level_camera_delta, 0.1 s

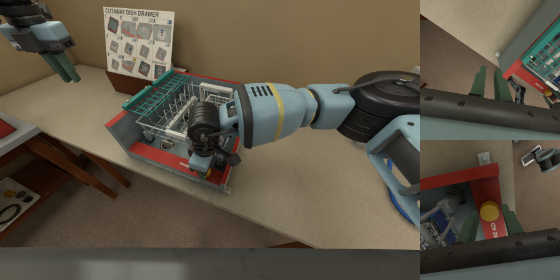R -15 415 224, -1 100 1, -33 0 -94, 44. L -402 191 399, 0 100 -1, 100 0 2, 16. Base. Camera 501, 0 76 65, 100 0 0

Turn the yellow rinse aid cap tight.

R500500500500490500496 L500500500500500500500 B500500500
